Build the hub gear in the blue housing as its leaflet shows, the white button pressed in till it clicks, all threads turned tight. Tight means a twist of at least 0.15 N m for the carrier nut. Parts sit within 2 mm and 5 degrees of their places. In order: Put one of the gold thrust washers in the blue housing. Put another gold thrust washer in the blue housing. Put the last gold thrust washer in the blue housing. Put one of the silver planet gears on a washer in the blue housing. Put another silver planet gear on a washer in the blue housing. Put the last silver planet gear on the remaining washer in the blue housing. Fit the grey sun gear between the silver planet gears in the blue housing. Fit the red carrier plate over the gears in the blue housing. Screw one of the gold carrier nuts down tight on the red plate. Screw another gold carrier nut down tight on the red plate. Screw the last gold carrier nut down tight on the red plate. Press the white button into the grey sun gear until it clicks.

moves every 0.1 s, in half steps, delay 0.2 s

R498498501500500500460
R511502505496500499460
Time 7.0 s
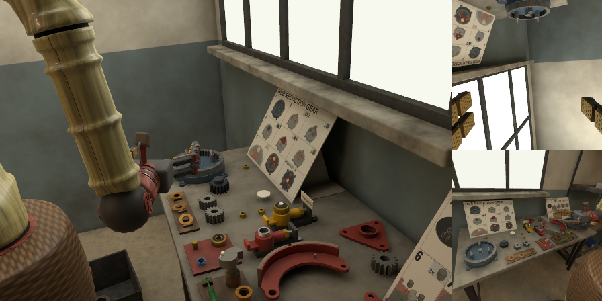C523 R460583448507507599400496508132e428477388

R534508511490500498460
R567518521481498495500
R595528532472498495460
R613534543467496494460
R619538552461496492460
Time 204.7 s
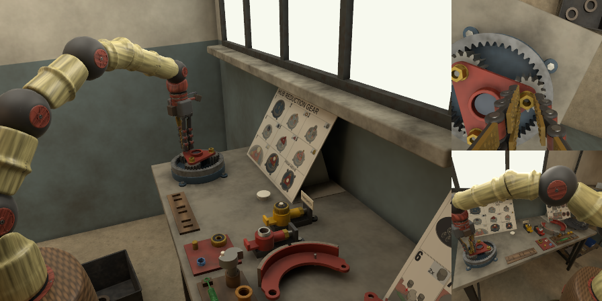C523 R451631582501600501451500587018e408533490

R499502496500630500500
R499502496500630500500
R499502496500630498500
R499502496500630498500
R499502496500630498500
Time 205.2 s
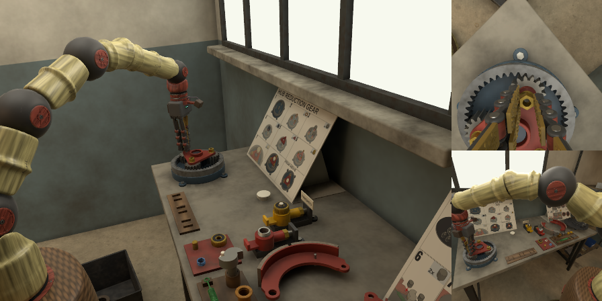C523 R451632582500600501557499582018e408533490

R499502496502630500500
R499502496502630499500
R499502496500630498500
R497502495500630500500
R497502495500630500500
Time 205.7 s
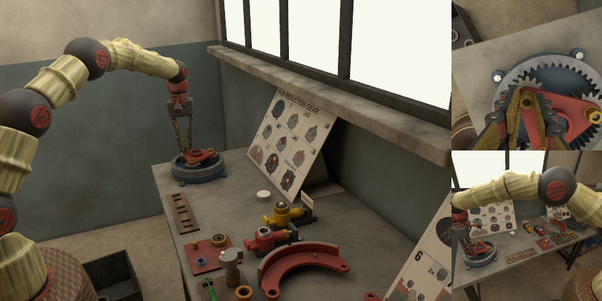C523 R451632582501600501599499485018e408533490

R497502495500630498500
R497502495500630498500
R497502495500630498500
R497502495502630500500
R497502495502630500500
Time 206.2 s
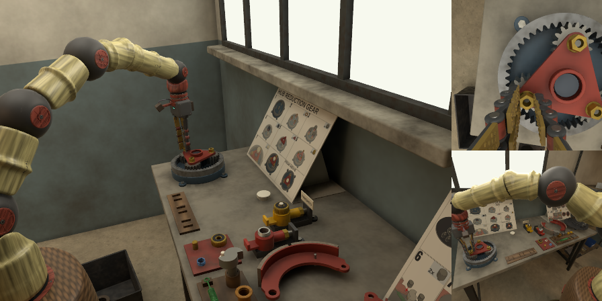C523 R451632582501600500530500405018e408533490

R497502495502630500500
R497500495500630500500
R497500495500630498500
R497500495500630498500
R497500497502630499500
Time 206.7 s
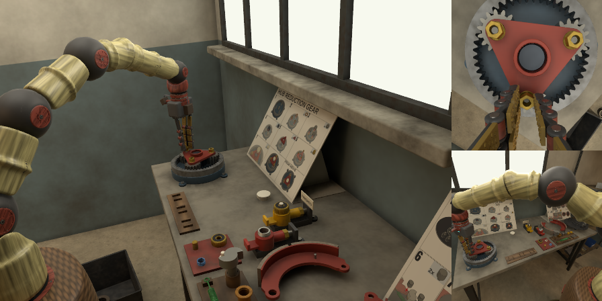C523 R451632582501600500427501431018e408533490

R497500497502624500510
R497500497500586500509
R499500498500544500500
R499500498500516500500
hold
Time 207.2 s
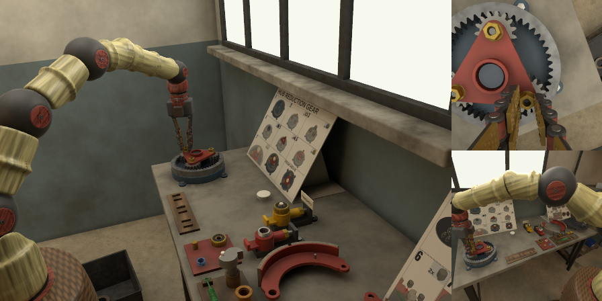C523 R451632582501600500401501517018e408533490

hold
R499496496
hold
hold
hold
